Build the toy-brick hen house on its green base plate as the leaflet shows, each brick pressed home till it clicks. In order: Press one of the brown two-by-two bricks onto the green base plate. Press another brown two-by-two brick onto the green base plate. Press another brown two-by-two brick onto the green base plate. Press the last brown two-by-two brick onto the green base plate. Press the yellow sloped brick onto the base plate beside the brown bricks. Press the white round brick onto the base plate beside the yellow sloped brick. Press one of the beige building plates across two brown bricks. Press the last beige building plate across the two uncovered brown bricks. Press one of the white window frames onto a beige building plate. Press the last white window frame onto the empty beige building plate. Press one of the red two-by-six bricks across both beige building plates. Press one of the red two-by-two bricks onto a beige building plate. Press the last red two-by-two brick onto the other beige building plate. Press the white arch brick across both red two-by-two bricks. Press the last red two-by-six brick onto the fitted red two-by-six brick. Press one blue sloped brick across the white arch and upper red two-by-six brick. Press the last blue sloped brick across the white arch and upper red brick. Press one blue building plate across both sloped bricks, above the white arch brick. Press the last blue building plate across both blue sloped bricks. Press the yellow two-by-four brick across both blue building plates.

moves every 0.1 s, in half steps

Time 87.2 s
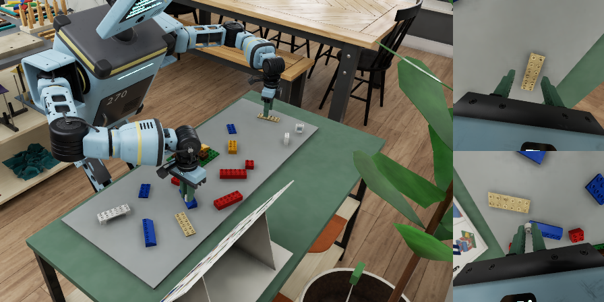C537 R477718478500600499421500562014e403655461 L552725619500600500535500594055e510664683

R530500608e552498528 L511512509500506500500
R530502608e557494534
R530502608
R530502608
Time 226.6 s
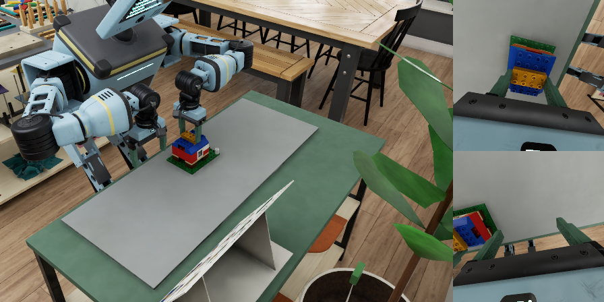C537 R444700502500600500439500421110e384650455 L474708543500600499420501561063e517655607

L500504502502500502513
hold
hold
L500502500500500500500
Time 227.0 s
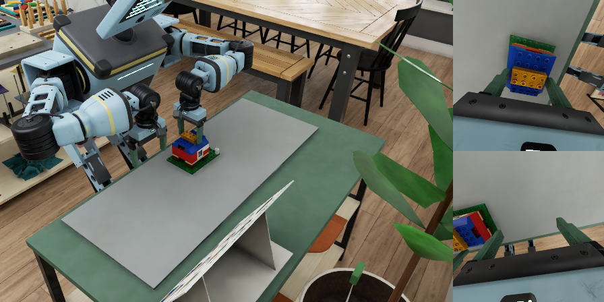C537 R444700502500600500439500421110e384650455 L474709543500600499420500561076e517655607

L500498498
L500488498
L500472500
L500448502e498466500
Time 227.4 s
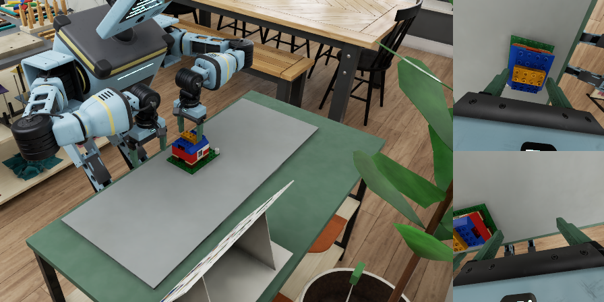C537 R444700502500600500439500421110e384650455 L474705543500600499421500561076e517654607

L504426504500500500535e498450506
L511412515
L522410530
L538428551502500500500
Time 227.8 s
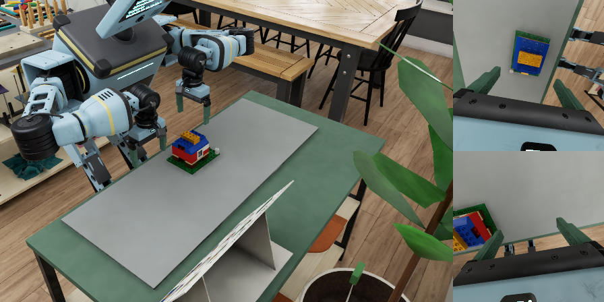C537 R444700502500600500439500421110e384650455 L477686548500600499421501561110e518643611

L549448566
L549476568
L545496563
L531510542
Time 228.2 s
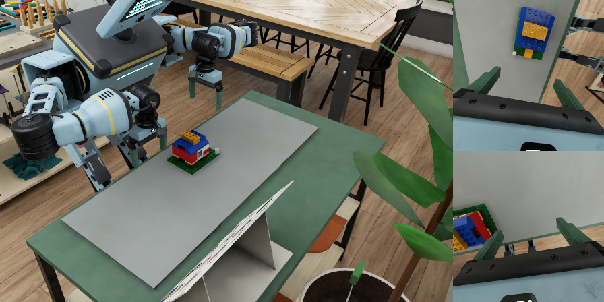C537 R444700502500600500439500421110e383650455 L487682561500600499421500561110e522642627

L518514523
L507510508502500500500
L500504502
hold
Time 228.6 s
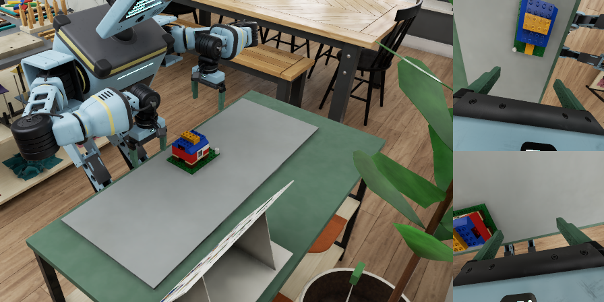C537 R444700502500600500439500421110e383650455 L488684563500600500421500561110e522644631

hold
hold
hold
hold
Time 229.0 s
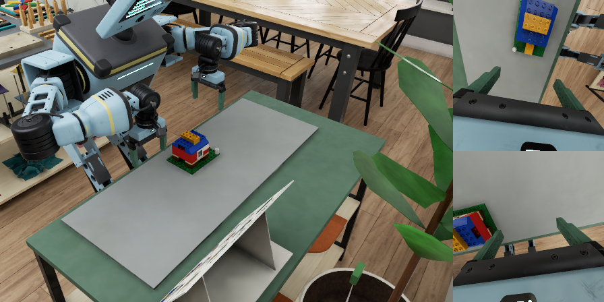C537 R444700502500600500439500421110e384650455 L488684563500600500421500561110e522644630

hold
hold
hold
hold
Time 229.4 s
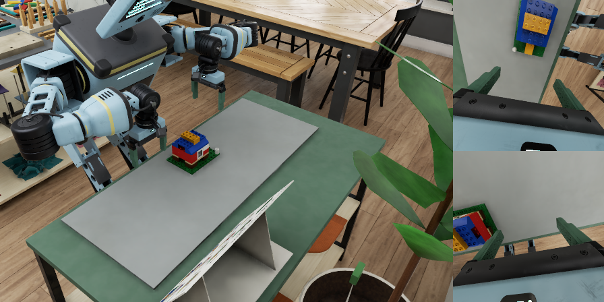C537 R444700502500600500439500421110e384650455 L488684563500600500421500561110e522644630

done
